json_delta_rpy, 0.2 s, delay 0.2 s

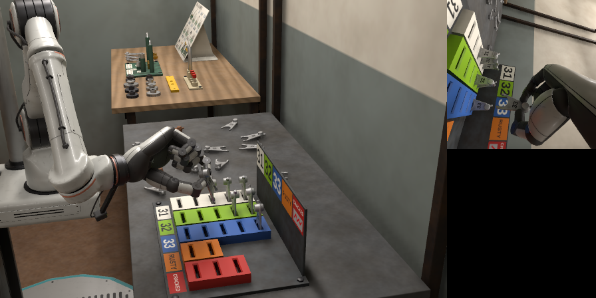R 457 -428 168, 91 -27 -31, 36 88 31, 7, tips 25 45 155, 26 84 157, 9 64 89, -14 61 79, -31 59 72. Base. Camera 290 -1461 665, 17 91 -38, 98 -20 -2

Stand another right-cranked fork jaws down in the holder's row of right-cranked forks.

{"arm": {"position": {"x": 13.8, "y": 0.4, "z": -7.6}, "rotation": {"roll": -1.6, "pitch": 2.2, "yaw": 3.1}, "grip": 0.00}}
